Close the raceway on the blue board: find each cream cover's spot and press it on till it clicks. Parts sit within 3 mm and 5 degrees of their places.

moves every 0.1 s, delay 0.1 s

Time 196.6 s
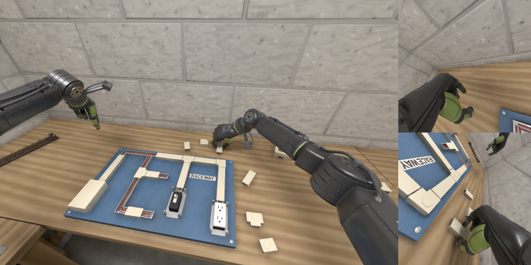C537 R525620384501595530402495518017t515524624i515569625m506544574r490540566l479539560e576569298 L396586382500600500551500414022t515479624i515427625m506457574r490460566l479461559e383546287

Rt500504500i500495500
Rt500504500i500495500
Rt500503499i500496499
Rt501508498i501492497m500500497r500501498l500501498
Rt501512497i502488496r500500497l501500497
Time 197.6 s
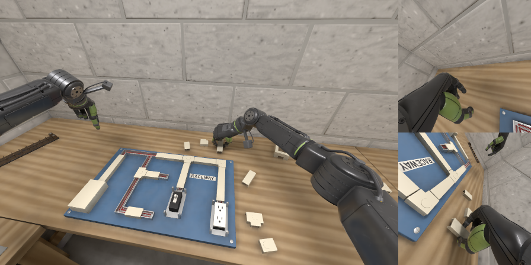C537 R525615384501595530402495519011t515528624i515564625m507544569r490540561l479540555e577567298 L396586382500600500551500414022t515479624i515427625m506457574r490460566l479461559e382545287

R475465480
R463473471m500500497r500501497l500501498
R454485465500499500500e501486501
R450494463m500500497r500501498l500501498e494488503
R450497463
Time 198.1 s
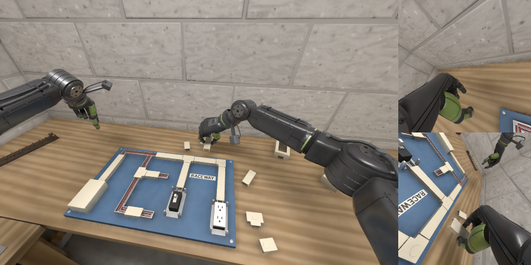C537 R507604371501595531402496518011t515528624i515564625m507544565r490541558l478541552e580560298 L396586382500600500551500414022t515479624i515427625m506457574r490460566l479461559e382545287

R450498463
R450501462499499501500m500501499r499501499
R450499462
R450498463500499500500
R451499463e468489505
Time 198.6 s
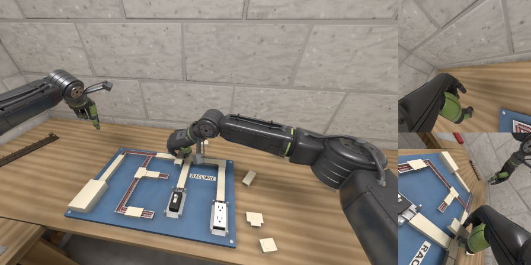C537 R479604352500595530402495517011t515528624i515564625m507545563r490542556l478542551e572556300 L396586382500600500551500414022t515479624i515427625m506457574r490460566l479461559e383545287

R450500462e464498504 Le501501502
R451499463500499501500e462507503
R450499463e459506501
R453502465e457503499
R457504468
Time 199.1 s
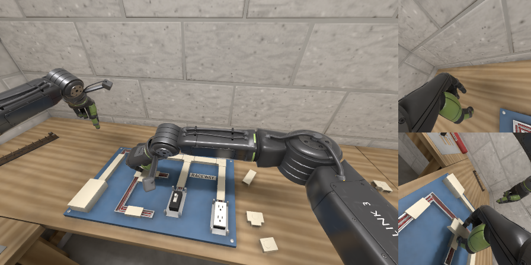C537 R449604331500595530401495515011t515528624i515564625m507545563r490542556l478542551e549555302 L396586382500600500551500414022t515479624i515427625m506457574r490460566l479461559e383545287

R473512478
R488516489e486516497
R497510496e493514499
hold
hold
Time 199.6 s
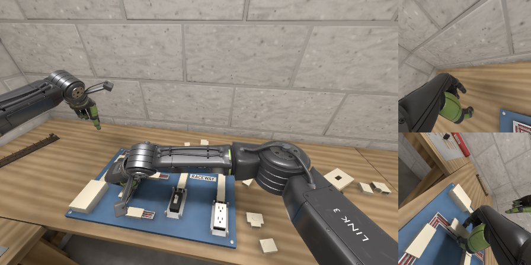C537 R441610325500595530401495515011t515528624i515564625m507545563r490542556l478542551e541559301 L396586382500600500551500414022t515479624i515427625m506457574r490460566l479461559e383545287

R500496499
hold
R501500498501499498500
R501500497502499497500
R501500497
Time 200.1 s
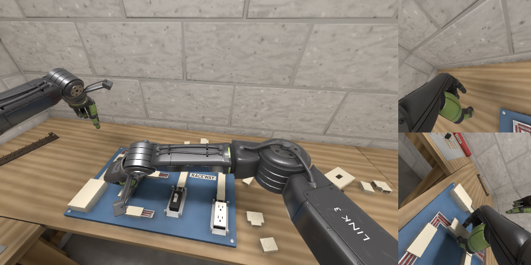C537 R441610325501595531401496514011t515528624i515564625m507545563r490542556l478542551e541559301 L396586382500600500551500414022t515479624i515427625m506457574r490460566l479461559e383545288

R501501498500500499500e495507499
R501503499e498514498
R501504499e498514498
R501504499t500512497r500501499e498507499
R501504499
